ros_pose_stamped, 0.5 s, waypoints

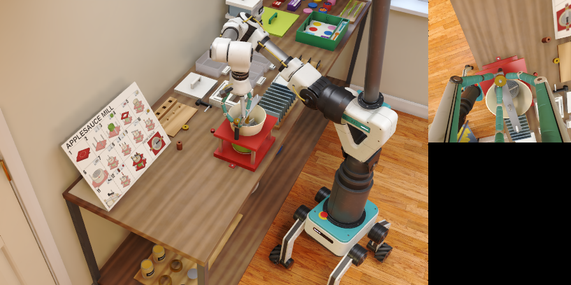R 413 -327 999, 0 0 -100, -50 -87 0, 34, tips 0 -23 200, 20 12 200, -20 11 199. Base. Camera 1375 553 2119, -50 -53 -69, -73 69 0
pose: {position: {x: 0.4130, y: -0.3273, z: 0.9990}, orientation: {x: -0.966, y: 0.257, z: 0.002, w: 0.000}}
gripper: {position: 0.0337}
thumb: {thumb_x: 0.0000, thumb_y: -0.0231, thumb_z: 0.1996}
index: {index_x: 0.0201, index_y: 0.0118, index_z: 0.1995}
middle: {middle_x: -0.0203, middle_y: 0.0113, middle_z: 0.1994}
base: {forward: 0.0000, left: 0.0000, turn_left: 0.000}

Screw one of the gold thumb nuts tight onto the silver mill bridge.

pose: {position: {x: 0.4127, y: -0.3274, z: 0.9987}, orientation: {x: -0.921, y: -0.389, z: 0.002, w: 0.003}}
gripper: {position: 0.0338}
thumb: {thumb_x: 0.0000, thumb_y: -0.0235, thumb_z: 0.1996}
index: {index_x: 0.0195, index_y: 0.0115, index_z: 0.1995}
middle: {middle_x: -0.0204, middle_y: 0.0114, middle_z: 0.1994}
base: {forward: 0.0002, left: 0.0000, turn_left: 0.000}
